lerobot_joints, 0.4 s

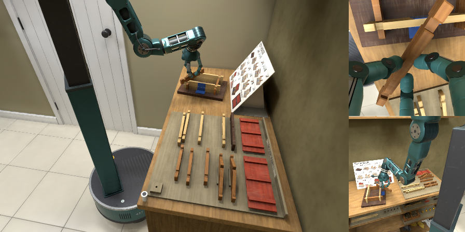R joints 14 14 90 39 -111 73, 467 -29 151, 14 -3 -99, 22 -97 6, 17, tips 0 -15 152, 16 9 152, -16 9 152. Torso joints 840. Base. Camera -66 -976 704, 32 72 -62, 91 -41 0
{"j1.pos": 13.9, "j2.pos": 14.3, "j3.pos": 90.0, "j4.pos": 38.6, "j5.pos": -111.5, "j6.pos": 72.9, "grip.pos": 12, "thumb_x.pos": 0.0, "thumb_y.pos": -14.6, "thumb_z.pos": 152.0, "index_x.pos": 15.5, "index_y.pos": 9.0, "index_z.pos": 152.4, "middle_x.pos": -15.6, "middle_y.pos": 9.0, "middle_z.pos": 152.3, "t1.pos": 840.2, "forward.pos": 0.0, "left.pos": 0.0, "turn_left.pos": 0.0}

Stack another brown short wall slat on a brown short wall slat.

{"j1.pos": -0.8, "j2.pos": 27.5, "j3.pos": 65.3, "j4.pos": 31.6, "j5.pos": -111.9, "j6.pos": 55.2, "grip.pos": 2, "thumb_x.pos": 0.0, "thumb_y.pos": -3.6, "thumb_z.pos": 146.8, "index_x.pos": 8.8, "index_y.pos": 4.7, "index_z.pos": 149.2, "middle_x.pos": -8.8, "middle_y.pos": 5.7, "middle_z.pos": 149.1, "t1.pos": 840.2, "forward.pos": -0.1, "left.pos": 0.0, "turn_left.pos": 0.0}
